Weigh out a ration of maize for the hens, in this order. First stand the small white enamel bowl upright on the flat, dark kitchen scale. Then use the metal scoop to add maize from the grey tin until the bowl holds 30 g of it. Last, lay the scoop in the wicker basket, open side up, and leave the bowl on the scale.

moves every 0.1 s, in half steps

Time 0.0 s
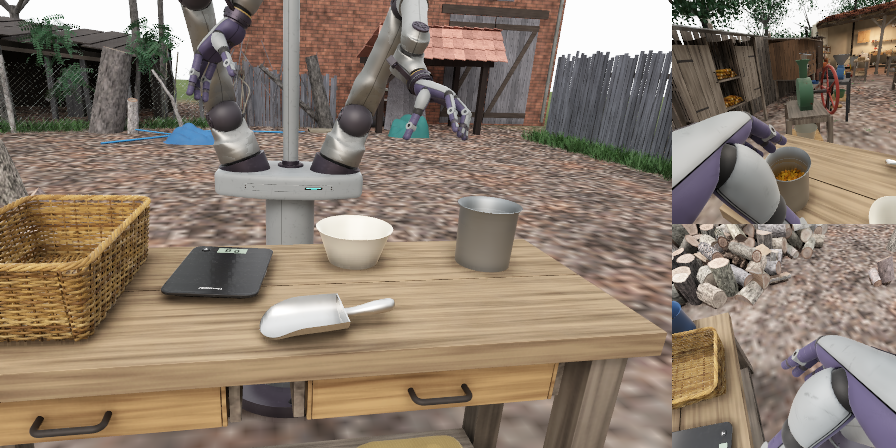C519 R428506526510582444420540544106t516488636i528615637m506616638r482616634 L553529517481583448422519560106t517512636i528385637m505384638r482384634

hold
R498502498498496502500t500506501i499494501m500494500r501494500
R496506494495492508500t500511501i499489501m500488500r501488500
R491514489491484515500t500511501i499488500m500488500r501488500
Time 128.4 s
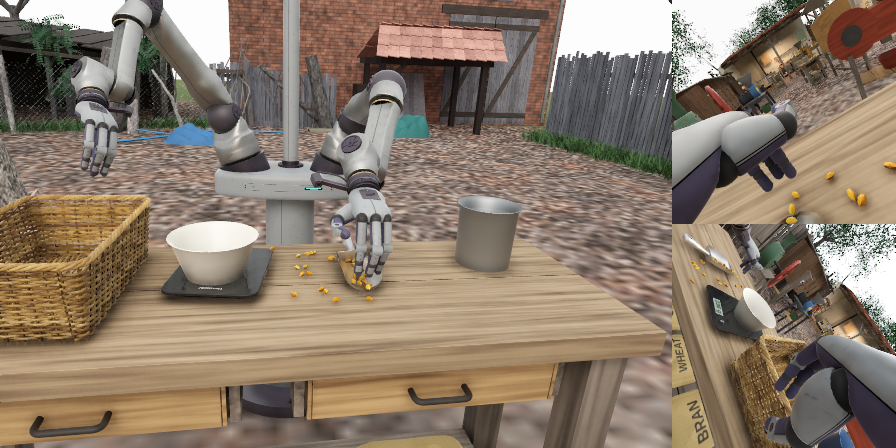C519 R371552497489593465563479426032t517527637i525576638m506576638r486577633 L511580439498594466479533592000t560400574i523440638m506431638r487439634

L512512477496496498500
L503506490
hold
hold
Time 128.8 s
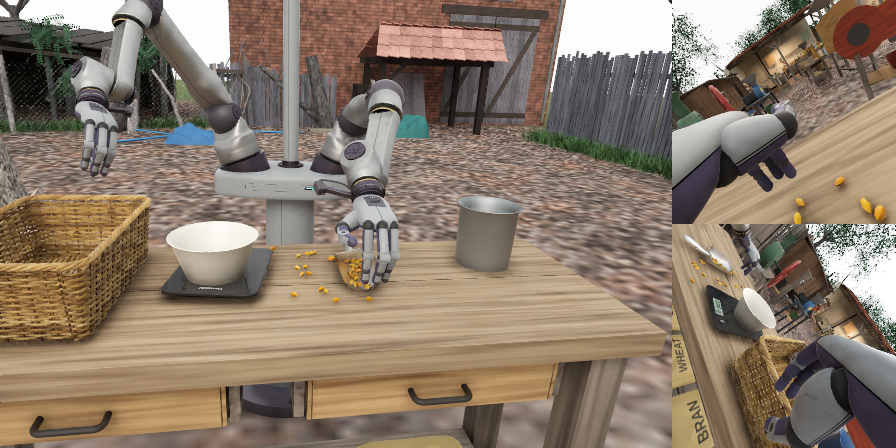C519 R371552497489593465563479426032t517527637i525576638m506576638r486577633 L512582435499593464477535591000t560400574i523440638m505431638r487439634

hold
hold
hold
hold
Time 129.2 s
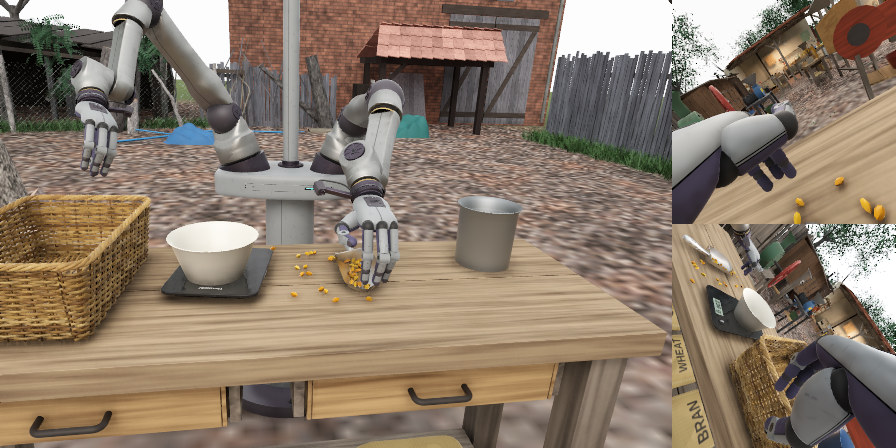C519 R371552497489593465563479426032t517527637i525576638m506576638r486577633 L512582435499593464477535591000t560400574i523440638m505431638r487439634

hold
hold
hold
hold
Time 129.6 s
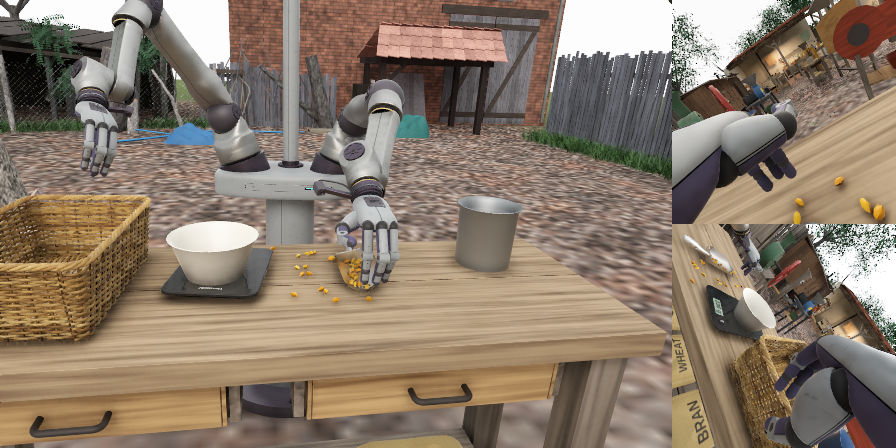C519 R371552497489593465563479426032t517527637i525576638m505576638r486577633 L512582435499593464477535591000t560400574i523440638m505431638r487439634

hold
hold
hold
hold
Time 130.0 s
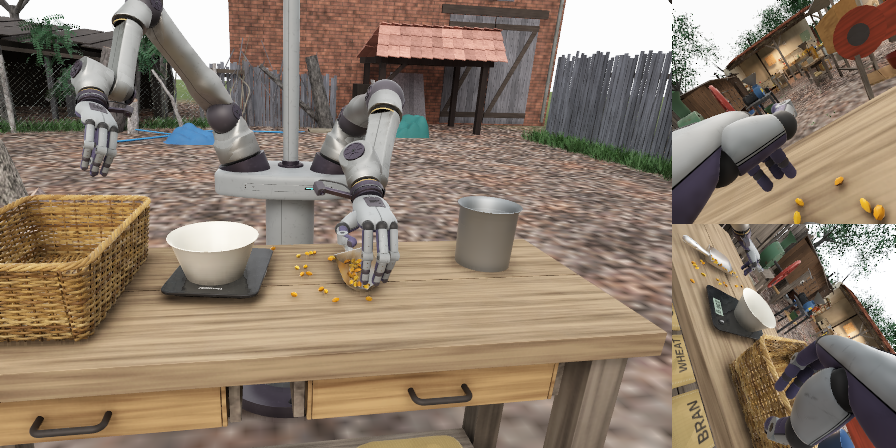C519 R371552497489593465563479426032t517527637i525576638m505576638r486577633 L512582435499593464477535591000t560400574i523440638m505431638r487439634

hold
hold
hold
hold
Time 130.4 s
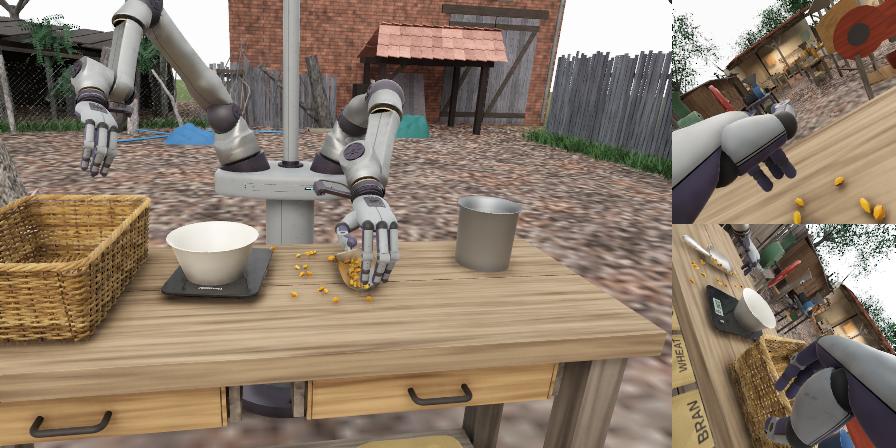C519 R371552497489593465563479426032t517527637i525576638m505576638r486577633 L512582435499593464477535591000t560400574i523440638m506431638r487439634

hold
hold
hold
hold
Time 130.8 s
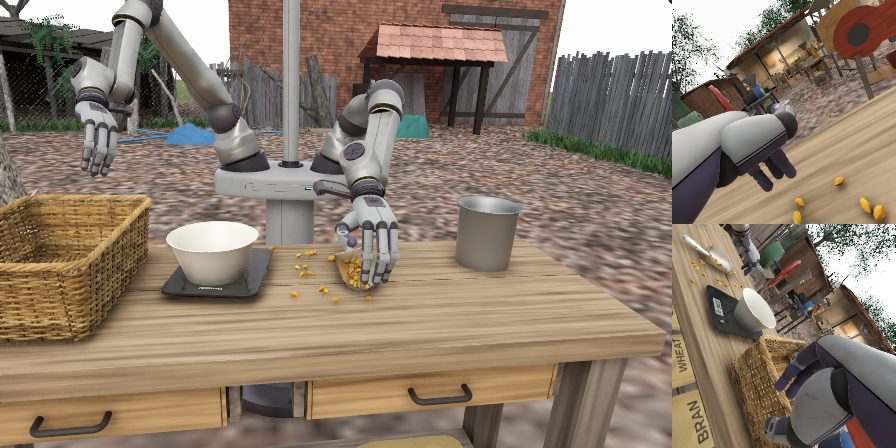C519 R371552497489593465563479426032t517527637i525576638m505576638r486577633 L512582435499593464477535591000t560400574i523440638m506431638r487439634

hold
hold
hold
hold
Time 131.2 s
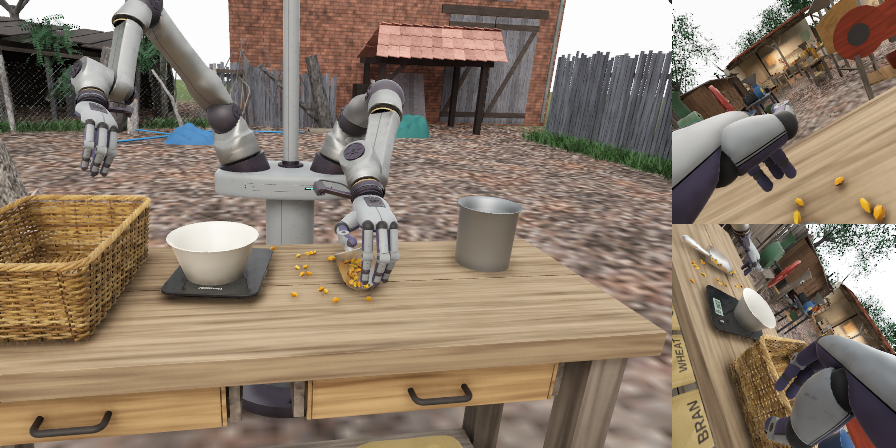C519 R371552497489593465563479426032t517527637i525576638m505576638r486577633 L512582435499593464477535591000t560400574i523440638m506431638r487439634

hold
hold
hold
hold
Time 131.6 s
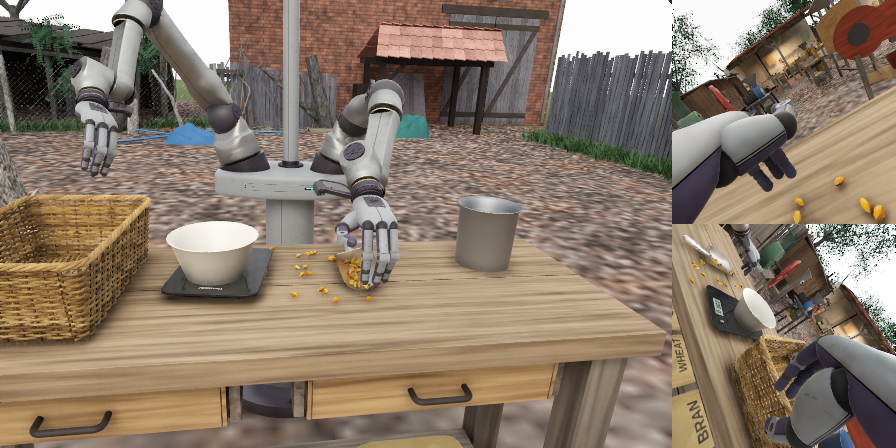C519 R371552497489593465563479426032t517527637i525576638m506576638r486577633 L512582435499593464477535591000t560400574i523440638m505431638r487439634

hold
hold
hold
hold
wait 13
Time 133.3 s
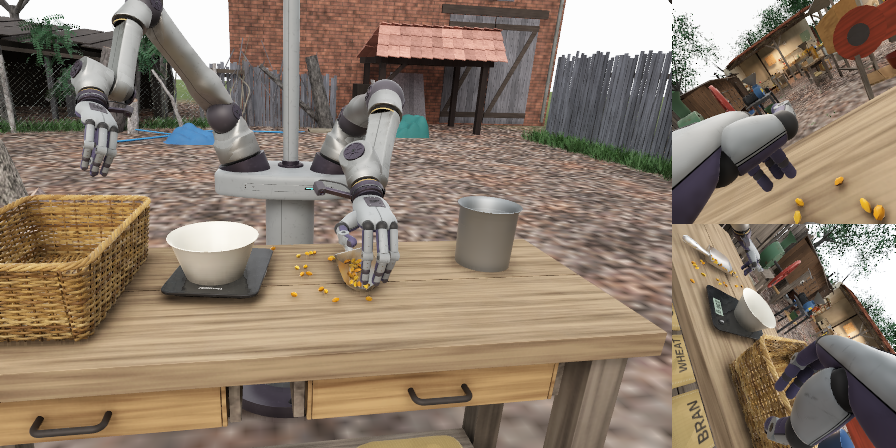C519 R371552497489593465563479426032t517527637i525576638m506576638r486577633 L512582435499593464477535591000t560400574i523440638m505431638r487439634

hold
hold
hold
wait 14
Lm500505500
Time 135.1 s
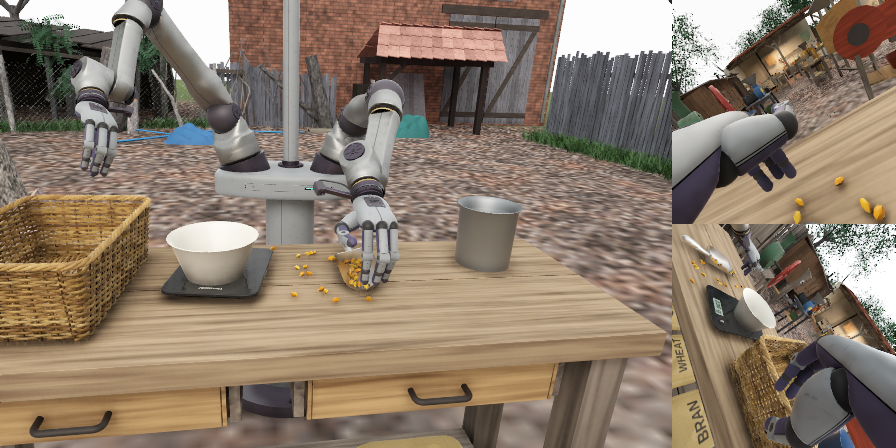C519 R371552497489593465563479426032t517527637i525576638m505576638r486577633 L512582435499593464477535591000t560400574i523440638m505431638r487439634

hold
Lm500504500
hold
hold
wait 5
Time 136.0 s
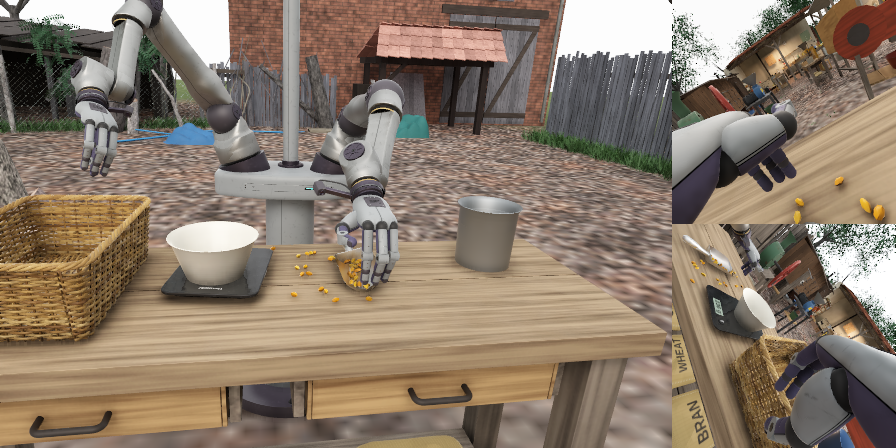C519 R371552497489593465563479426032t517527637i525576638m506576638r486577633 L512582435499593464477535591000t560400574i523440638m506436638r487439634

L500502496498494500500
L499508492496488500500
L499514490496478500500
L501518490496470500500
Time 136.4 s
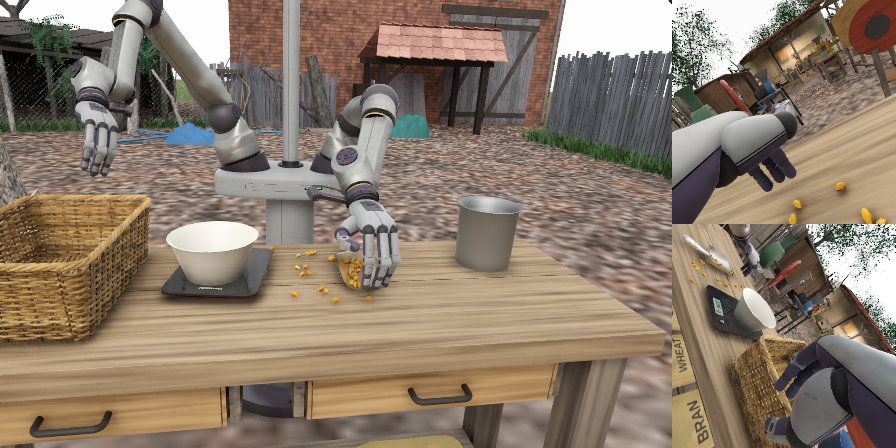C519 R371552497489593465563479426032t517527637i525576638m506576638r486577633 L512584434503592462466537587000t560400574i523440638m505436638r487439634

L499522490496468500500
L499524492496470500500
L498526496496478500500
L494526500498486498500
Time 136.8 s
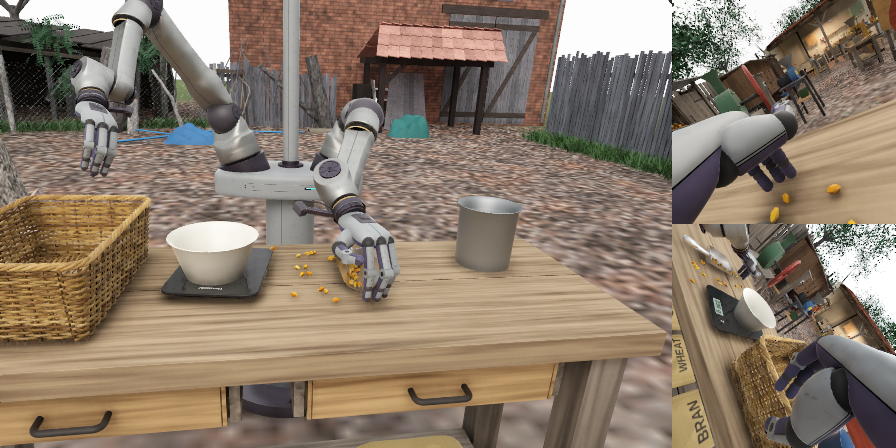C519 R371552497489593465563479426032t517527637i525576638m506576638r486577633 L513589433510591461450539578000t560400574i523440638m506436638r487439634

L488518503500492498500
L481510507
L477504512
L475502512
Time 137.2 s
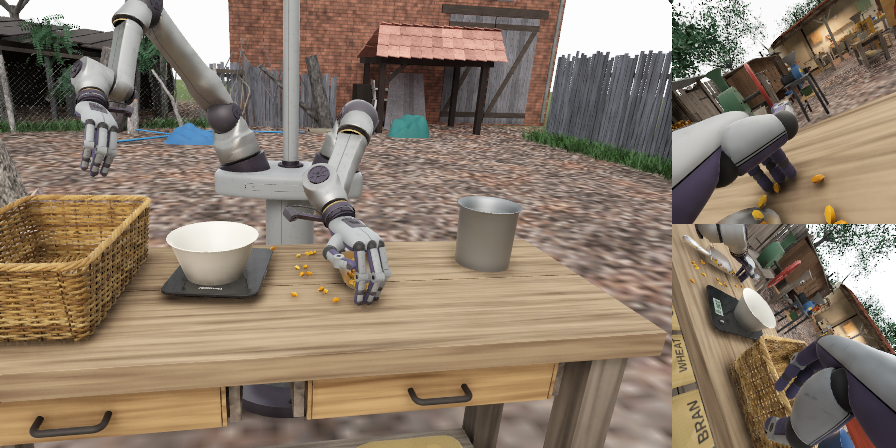C519 R371552497489593465563479426032t517527637i525576638m506576638r486577633 L508591434511591461449539577000t560400574i523440638m506436638r487439634

L473502512500502500500
L475500512500506500500m500501499
L473500512500508502500m500502499
L473500512500508502500m500503499
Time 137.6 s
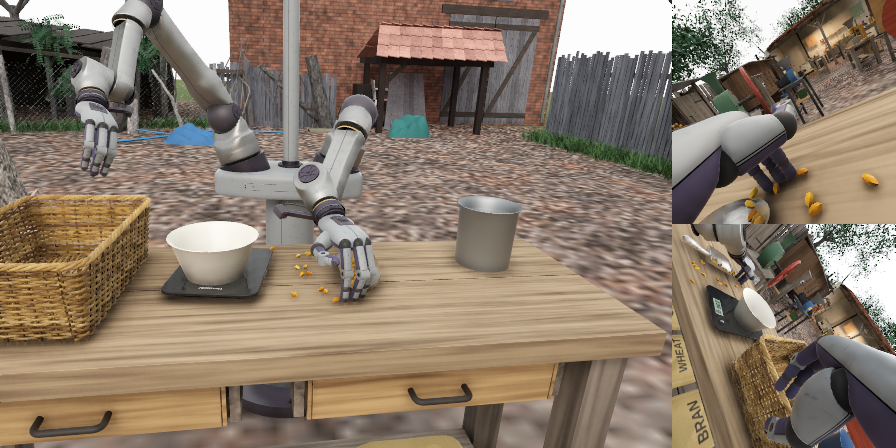C519 R371552497489593465563479426032t517527637i525576638m506576638r486577633 L503591437510591460451539578000t560400574i523440638m506436638r487439634

L475500514500508500500m500501500
L477502516500510500500m500499500
L477502518500512500500m500498501
L477502518502512500500m500498501
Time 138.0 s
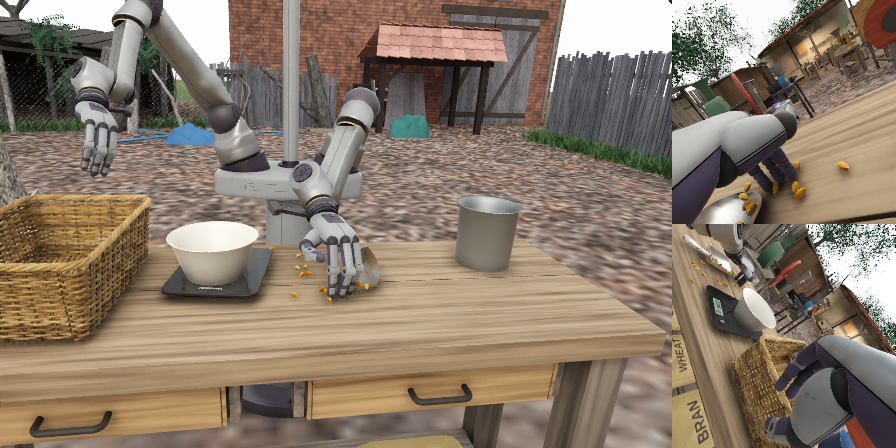C519 R371552497489593465563479426032t517527637i525576638m505576638r486577633 L497591441507591459458540582000t560400574i523440638m505435638r487439634

L479500520502514500500m500499501
L482500521500514502500m500501500
L487502519500512502500m500502499
L489502513502508500500m500503499
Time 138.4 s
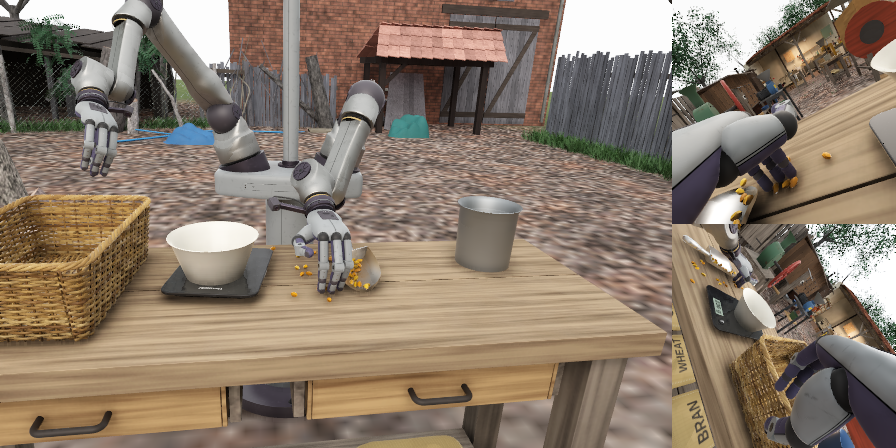C519 R371552497489593465563479426032t517527637i525576638m505576638r486577633 L493591445503591459466539585000t560400574i523440638m506435638r487439634

L494502506502504500500m500504498
Lm500505498
Lm500505498
hold
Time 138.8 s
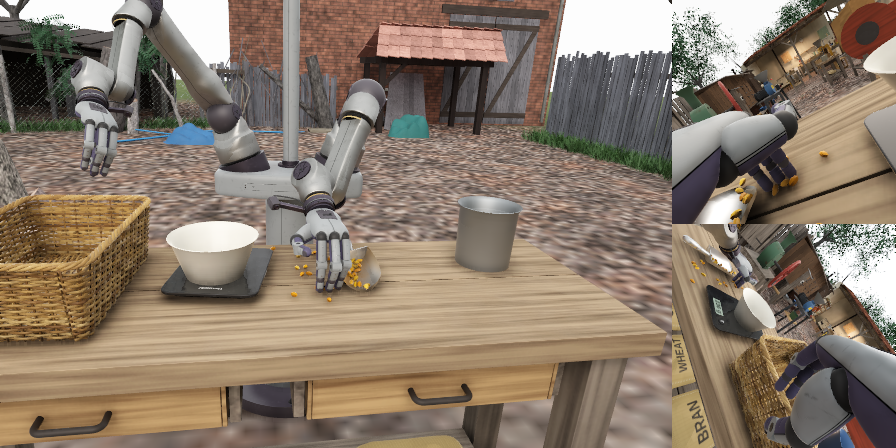C519 R371552497489593465563479426032t517527637i525576638m506576638r486577633 L493591445502591460467539586000t560400574i523440638m506438637r487439634

Lm500503499
Lm500501500
Lm500499501
Lm500497502
Lm500495502
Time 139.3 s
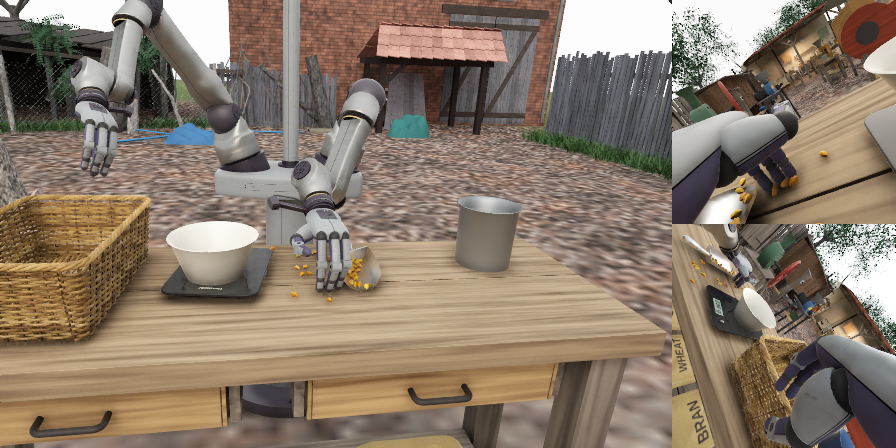C519 R371552497489593465563479426032t517527637i525576638m505576638r486577633 L493591445502591460467539586000t560400574i523440638m506438637r487439634

Lm500494502
L500502500m500493502
L496502504500502500500
L493500511500504500500m500499501
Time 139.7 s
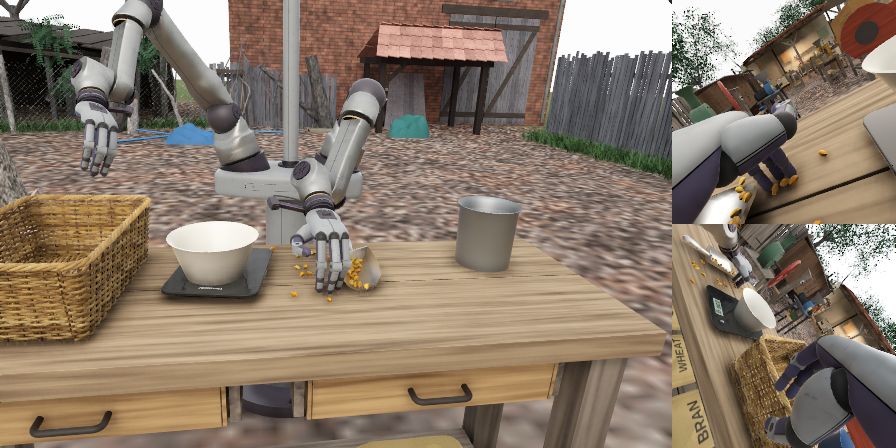C519 R371552497489593465563479426032t517527637i525576638m506576638r486577633 L492591446502591460468539586000t560400574i523440638m505431639r487439634

L489496515500506500500m500505499
L489490513500508500500m500510497
L497478492498508500500m500506498
L509474465498508500500m500501499
